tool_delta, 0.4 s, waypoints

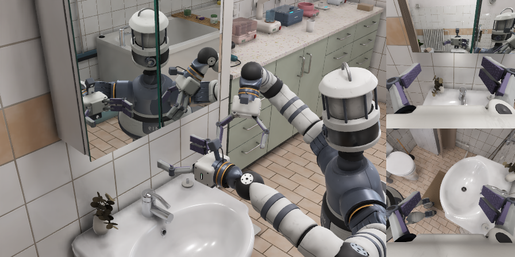R 144 709 1121, -17 76 -62, -96 0 27, 120. L -45 634 969, -78 0 63, 63 1 78, 120. Camera 999, 0 50 86, 100 0 0

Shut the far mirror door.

done
